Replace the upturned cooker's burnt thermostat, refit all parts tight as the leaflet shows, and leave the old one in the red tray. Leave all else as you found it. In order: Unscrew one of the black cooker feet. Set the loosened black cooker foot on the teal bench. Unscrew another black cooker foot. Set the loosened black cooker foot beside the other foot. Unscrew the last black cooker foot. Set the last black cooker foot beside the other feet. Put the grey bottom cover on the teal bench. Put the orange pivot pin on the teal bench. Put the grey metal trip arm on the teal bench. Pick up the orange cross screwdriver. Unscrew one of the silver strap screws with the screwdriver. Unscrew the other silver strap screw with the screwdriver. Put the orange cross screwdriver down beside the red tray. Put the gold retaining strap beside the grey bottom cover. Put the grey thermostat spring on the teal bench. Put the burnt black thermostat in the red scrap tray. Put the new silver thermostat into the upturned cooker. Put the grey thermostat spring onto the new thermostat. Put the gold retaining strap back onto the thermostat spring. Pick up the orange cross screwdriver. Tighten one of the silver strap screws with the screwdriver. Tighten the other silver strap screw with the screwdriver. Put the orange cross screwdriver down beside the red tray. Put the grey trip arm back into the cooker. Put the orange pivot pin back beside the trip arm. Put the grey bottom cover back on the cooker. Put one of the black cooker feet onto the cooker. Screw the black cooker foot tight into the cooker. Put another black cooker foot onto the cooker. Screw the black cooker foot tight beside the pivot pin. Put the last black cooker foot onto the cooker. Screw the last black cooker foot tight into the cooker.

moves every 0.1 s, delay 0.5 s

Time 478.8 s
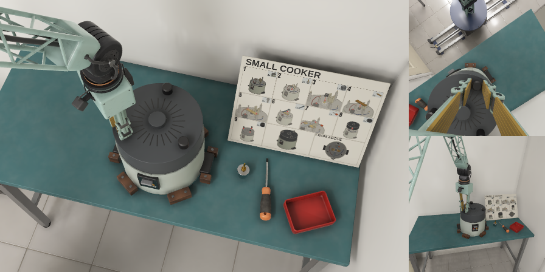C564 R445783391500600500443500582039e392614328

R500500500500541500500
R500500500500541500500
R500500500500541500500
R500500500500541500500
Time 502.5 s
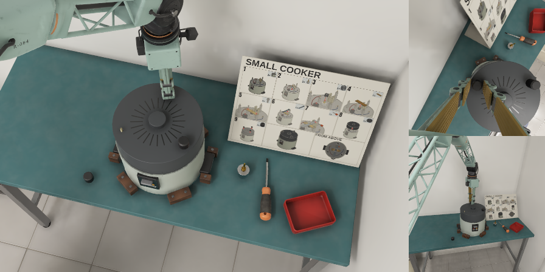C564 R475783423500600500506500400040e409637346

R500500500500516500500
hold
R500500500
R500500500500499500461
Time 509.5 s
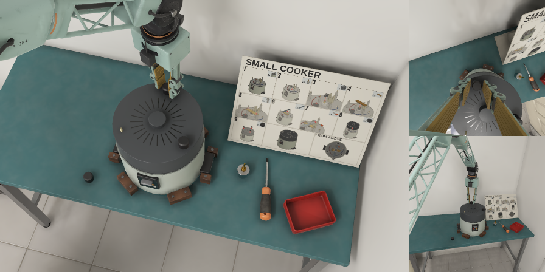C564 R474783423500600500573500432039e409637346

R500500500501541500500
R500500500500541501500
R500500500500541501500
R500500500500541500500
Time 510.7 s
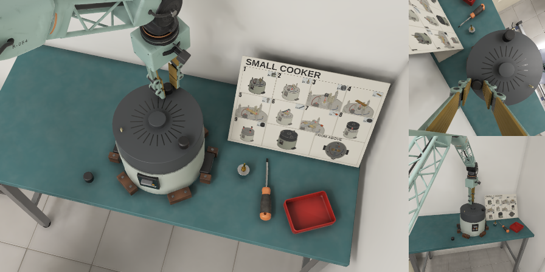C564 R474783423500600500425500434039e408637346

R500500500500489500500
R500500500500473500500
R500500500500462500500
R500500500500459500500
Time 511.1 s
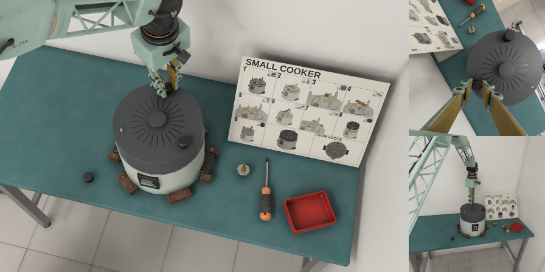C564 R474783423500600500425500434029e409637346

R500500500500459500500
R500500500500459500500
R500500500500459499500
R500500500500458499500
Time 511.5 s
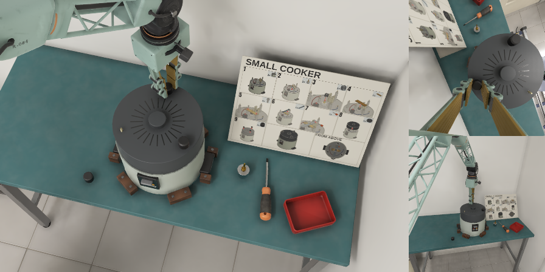C564 R474783423500600500438500421029e409637346

R500500500500458500500
R500500501500459500500
R500500501500459500500
R500500500500459500500
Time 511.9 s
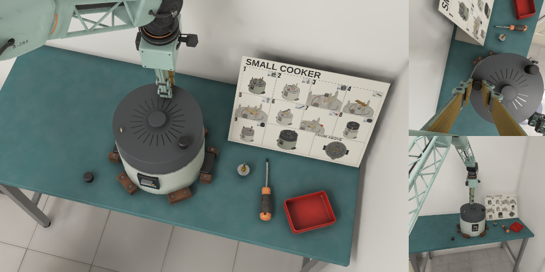C564 R474783423500600500495500400029e409637346

R500500500500459500500
R500500500500459500500
R500500501500459499500
R500500501500459499500
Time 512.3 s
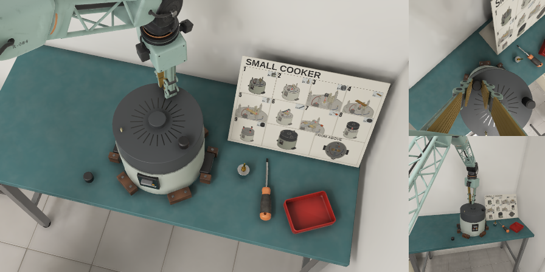C564 R474783423500600500554500416029e409637346

R500500501500459500500
R500500500500459499500
R500500500500458499500
R500500501500458500500
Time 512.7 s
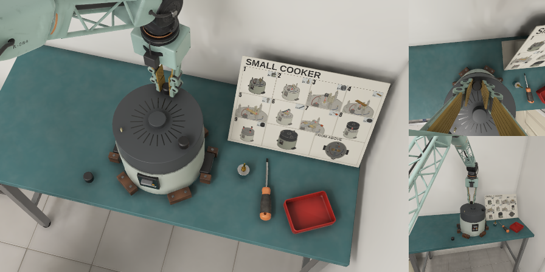C564 R474783423500600500593500463029e409637346

R500500501500459499500
R500500501501459499500
R500500501501459500500
R500500500501459500500
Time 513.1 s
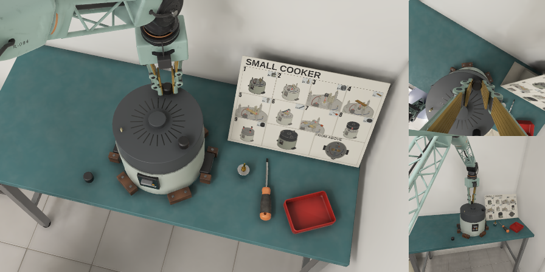C564 R474783423500600500597500523029e409637346

R500500500500459499500
R500500500500459499500
R500500501501459499500
R500500501501458500500
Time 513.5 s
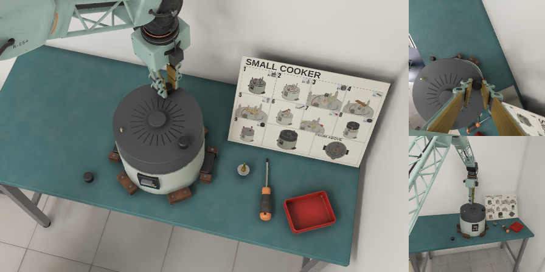C564 R474783423500600500565500576029e409637346

R500500500500458500500
R500500500500461500510
R500500500501475500500
R500500500501491500500
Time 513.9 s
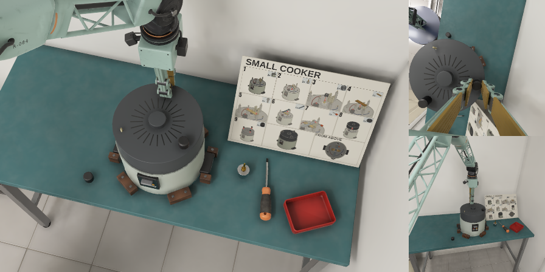C564 R474783423500600500510500600029e408637346

R500500500500499500500
hold
hold
hold
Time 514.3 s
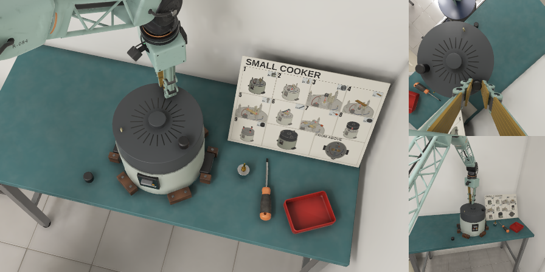C564 R474783423500600500451500587031e408637346

R500500500500517500500
R500500500500534500500
R500500500500542500500
R500500500500542500500
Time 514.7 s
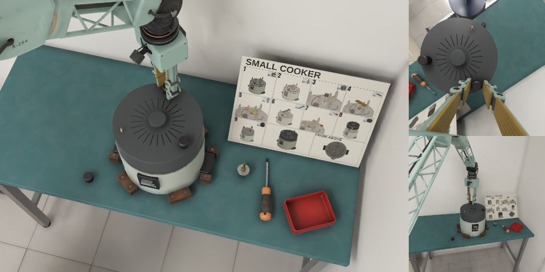C564 R474783423500600500444500583039e408637346

R500500500500541500500
R500500500500541500500
R500500500500541500500
R500500500501541500500
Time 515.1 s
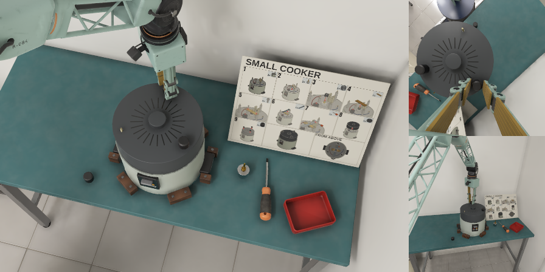C564 R474783423500600500465500594039e408637346

R500500500501541500500
R500500500500541501500
R500500500500541501500
R500500500500541500500
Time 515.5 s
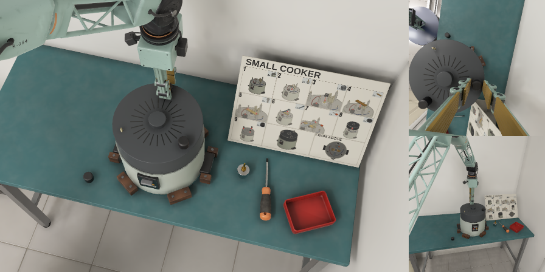C564 R474783423500600500526500596039e408637346

R500500500500541500500
R500500501500541500500
R500500500500541500500
R500500500500542500500
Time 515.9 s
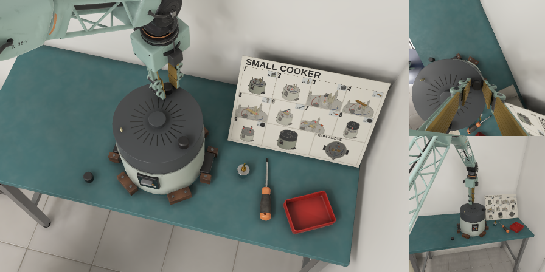C564 R474783423500600501577499563039e409637346

R500500500500541501500
R500500500500541501500
R500500500500541500500
R500500500500541500500
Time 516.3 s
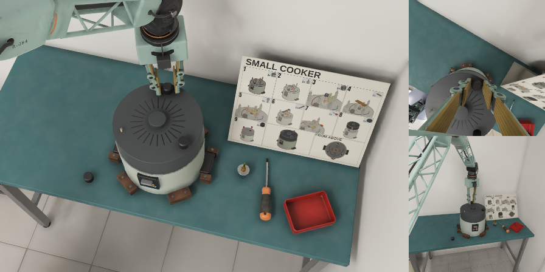C564 R474783423500600501600500507039e408637346

R500500500500541500500
R500500500500541500500
R500500500500541500500
R500500500500541500500
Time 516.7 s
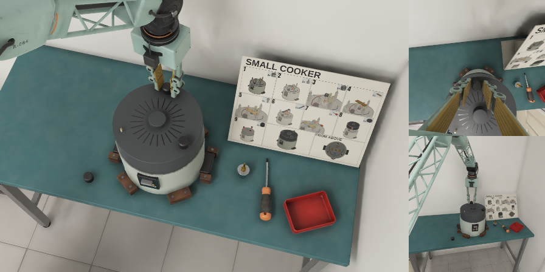C564 R474783423500600500585500448039e409637346

R500500500500541500500
R500500500500541500500
R500500500501541501500
R500500500501541500500
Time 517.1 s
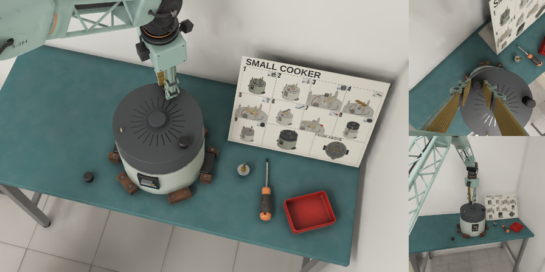C564 R474783423500600500539500408039e408637346

R500500500500541500500
R499500500500535500500
R500500500500519500500
R500500500
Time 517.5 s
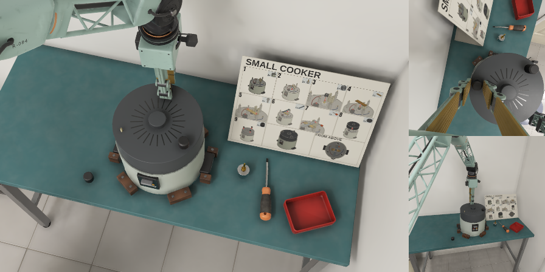C564 R474783423500600500479500402039e408637346

hold
R500500500500500500461
hold
R500500500
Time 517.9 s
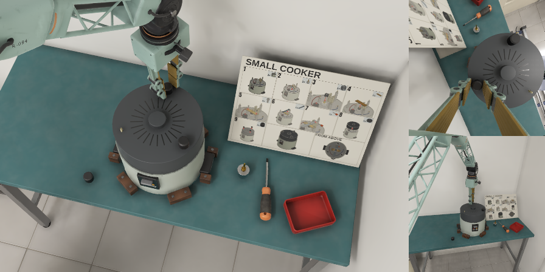C564 R474783423500600500428501431039e408637346

hold
hold
hold
R500500500500493500500
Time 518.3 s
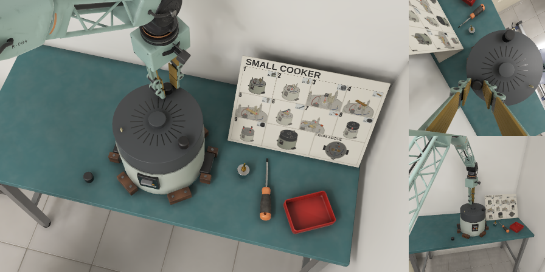C564 R474783423500600500425501434039e408637346

R500500500500477500500
R500500500500464500500
R500500500500459500500
R500500500500459500500
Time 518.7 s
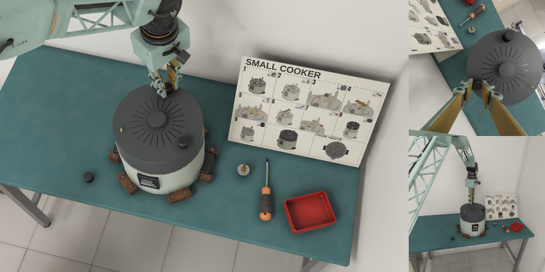C564 R474783423500600500425501434028e408637346

R500500500500459500500
R500500500500459500500
R500500500500459500500
R500500500500459499500
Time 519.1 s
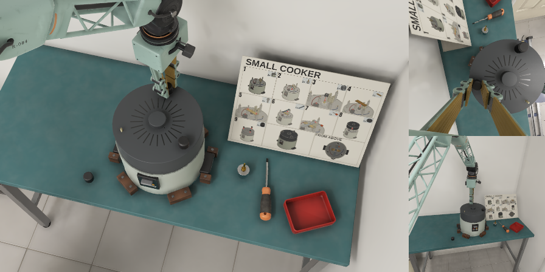C564 R474783423500600501454501411028e408637346

R500500500500459499500
R500500501500459500500
R500500501500459500500
R500500501500459499500
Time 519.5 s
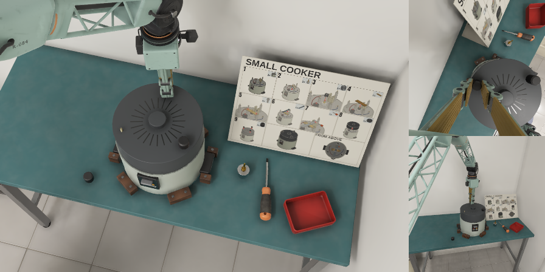C564 R474783423500600501514501401028e409637346

R500500501500459499500
R500500501500458500500
R500500501500458499500
R500500501500459499500
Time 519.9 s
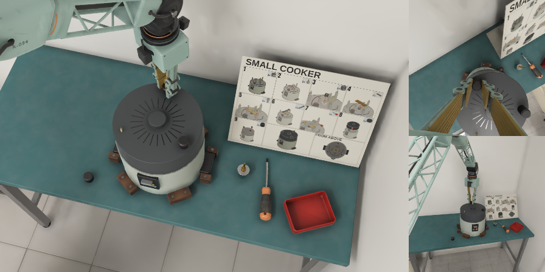C564 R474783423500600500569501427028e409637346

R500500501500459499500
R500500501500459499500
R500500501500459499500
R500500501500459499500
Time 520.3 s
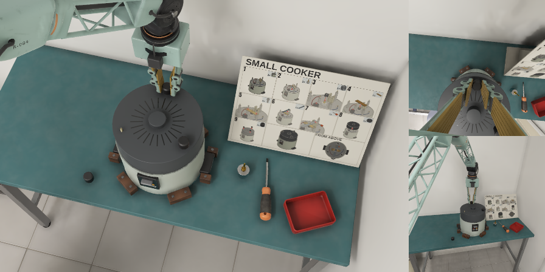C564 R474783423500600500598500481028e409637346

R500500501500459499500
R500500501500459499500
R500500501501458499500
R500500501501459499500
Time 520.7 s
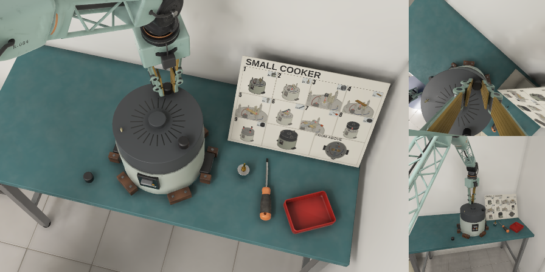C564 R474783423500600500591500541028e409637346

R500500501501459499500
R500500501501459499500
R500500500501459500500
R500500500501459500500
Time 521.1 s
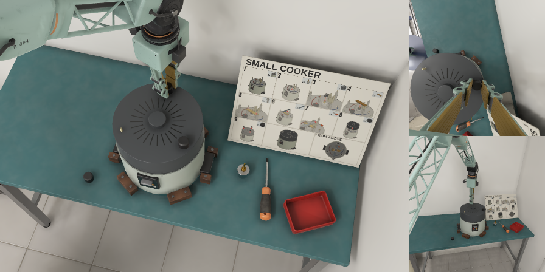C564 R474783423500600500550500586028e409637346

R500500500500459499500
R500499500500469499500
R500497500500486500500
R500496500
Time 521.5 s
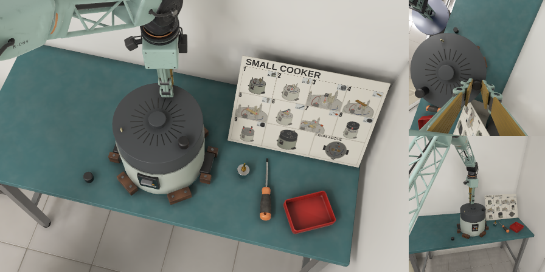C564 R474783423500600500491500600028e409637346

hold
hold
R500498500
R500488500
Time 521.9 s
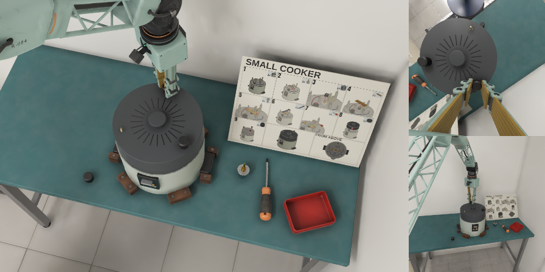C564 R474783423501600500444500583028e408637346

R499476499500502500500
R494462497500512500500
R487455496499524500500
R476456492499532501500
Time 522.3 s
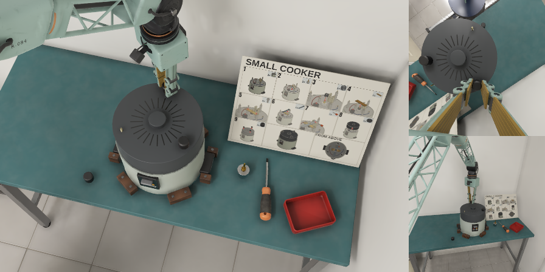C564 R474782423500600501444500583028e408636346

R466465489499536501500
R459476486499538501500
R455484484499538502500
R453492484499537502500
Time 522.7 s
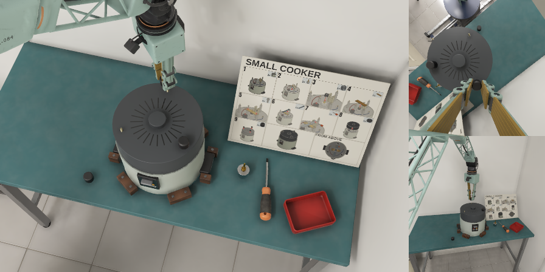C564 R473770422501600501454499589028e405632343

R451497483499537502500
R452504484499537502500
R455510484499537502500
R458518486499536503500
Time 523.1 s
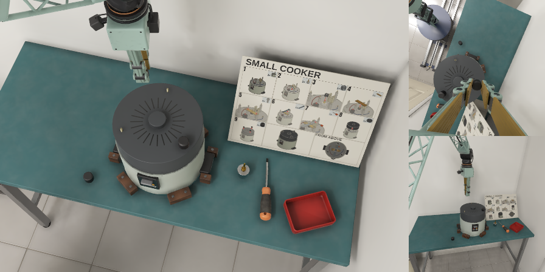C564 R458756418502600502506498600028e394619335

R461527487499536503500
R465535488499537502500
R470540489500538502500
R475542491500538501500
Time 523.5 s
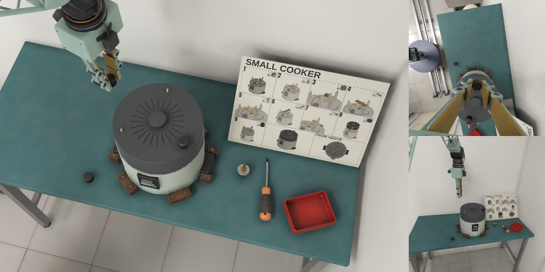C564 R438756411502600502558497581028e381609328

R480546493500538501500
R483550494500539501500
R486551495501539500500
R488552496501539500500
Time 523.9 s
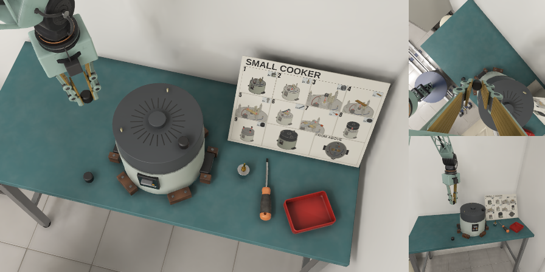C564 R422768405501600500592499539028e375607328

R490552497501539500500
R493552497501539500500
R494551497501539500500
R496552499501540500500
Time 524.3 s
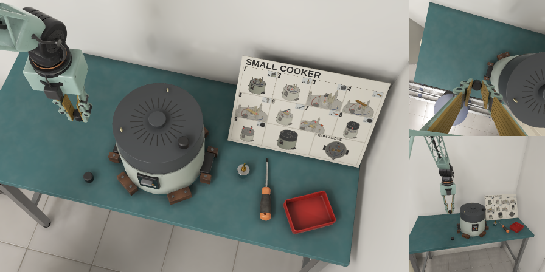C564 R414789402500600499598500482028e376612336

R497553499501540500500
R498552499501536499500
R498550499501527499500
R499543500501517499500
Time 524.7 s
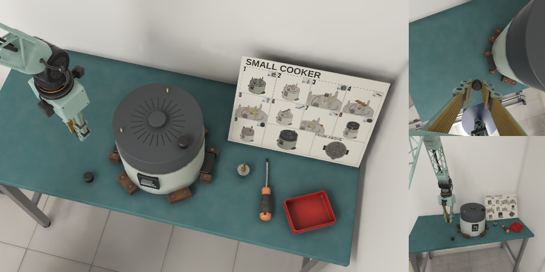C564 R410811401500600499572499431028e381623349

R500529500
R500515500501502500500
hold
R500502500
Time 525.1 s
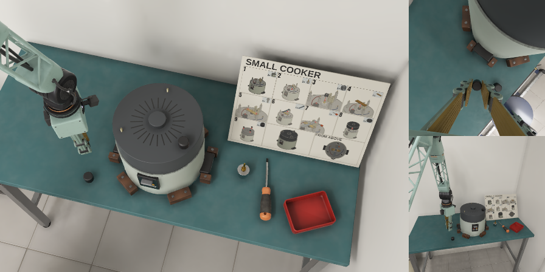C564 R409834401500600499524499403028e387638362

hold
hold
R500502500500500500515
hold
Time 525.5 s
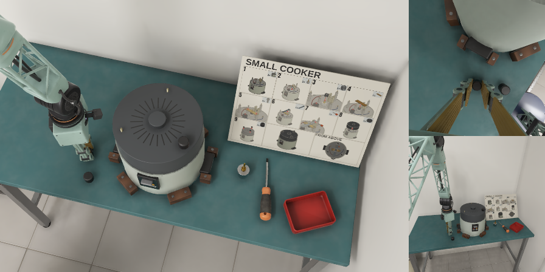C564 R408845401500600500514500401028e391648369

hold
hold
hold
hold
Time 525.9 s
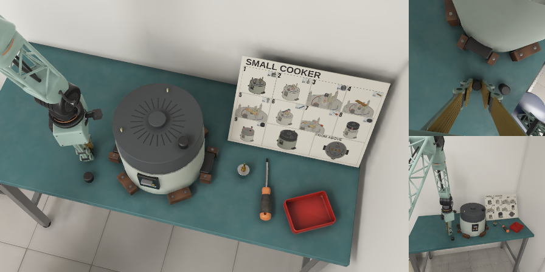C564 R408845401500600500514500401028e391648369

hold
hold
R500485500
R500470500
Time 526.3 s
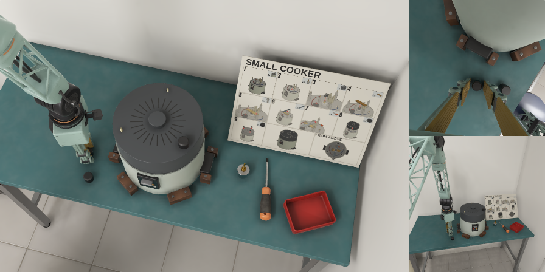C564 R408845401500600500514500401043e391648369

R500456499
R501452500500500500503
R502447500
R504445499
R506446499499507501500
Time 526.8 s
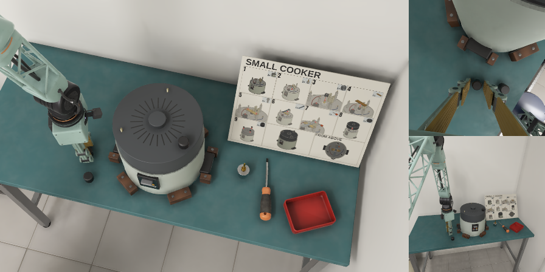C564 R408841401500600500514500401043e390647368

R507445498499515501500
R510446499499525501500
R512447498499532501500
R516448497499536501500
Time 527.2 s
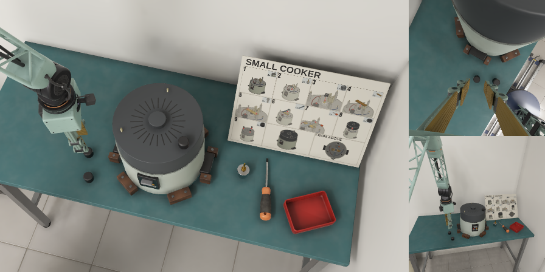C564 R409820400501600501514501401046e384631356

R521450495499537501500
R529455493499537501500
R535461492499537500500
R543471491499537500500
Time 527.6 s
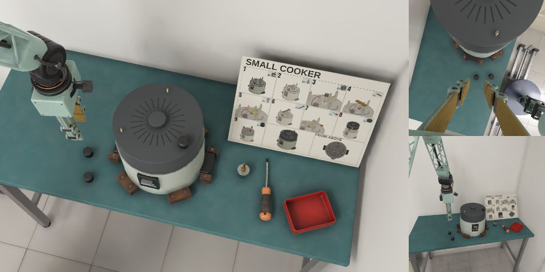C564 R412797399501600501487501401046e379617342

R549482489499536500500
R554492488499536500500
R554497488499537500500
R555500488499537499500
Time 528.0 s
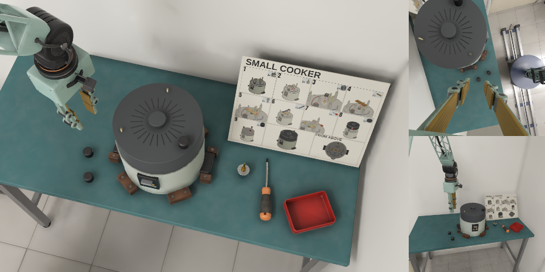C564 R422776397500600501438501421046e377608329

R555502487499536498500
R555501487500536498500
R555502487500537498500
R555503487500537498500
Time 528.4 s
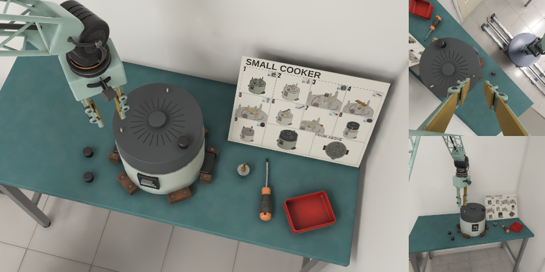C564 R443769392499600500407499464046e384607323

R552507488499534498500
R541514491500524498500
R528520494500513498500
R514514496500505498500
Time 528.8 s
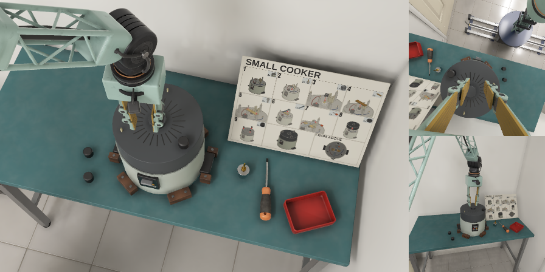C564 R466769387499600500402499517046e397613321

R505506499
R500500500500500498500
hold
hold
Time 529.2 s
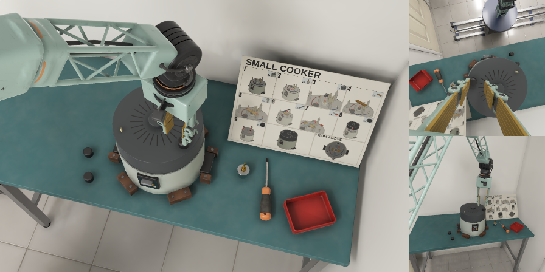C564 R485773382498600500417498556046e410620320

hold
hold
R499504500
R499508500
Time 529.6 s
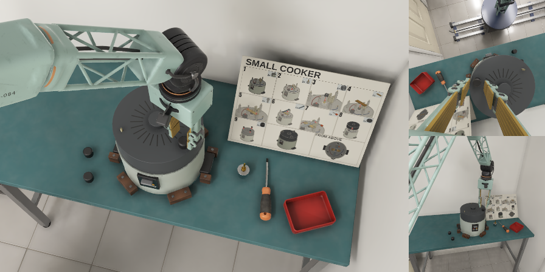C564 R487775381499600500419499559046e413622321

R499512501
R500513500
R500513500
R500513500
R500508500
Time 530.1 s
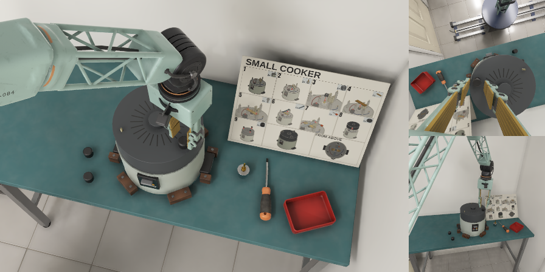C564 R487776381500600500419500558046e413622321

hold
hold
R500499500500500500460
R500500500500500500460
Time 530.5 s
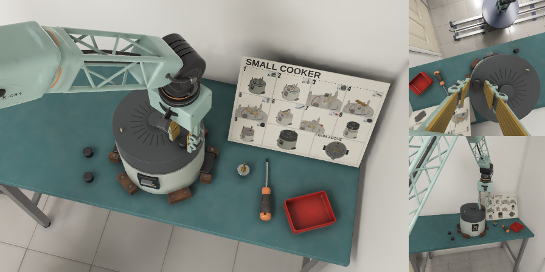C564 R487781382500600500419500558046e415624323

R500500500500500500460
R500500500500500500460
hold
hold
